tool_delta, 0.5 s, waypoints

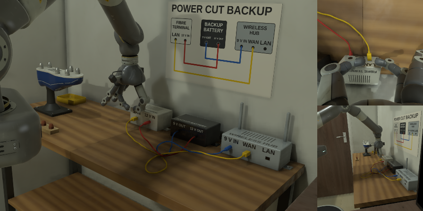R -89 370 1235, 4 100 3, -76 1 65, 23, tips 0 -24 158, 30 122 159, 0 22 160, -30 125 157. Base. Camera 437, 1 27 96, 100 -3 0

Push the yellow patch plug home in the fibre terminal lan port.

R493501536500500500501t500499500i500503497m500500500r500500500
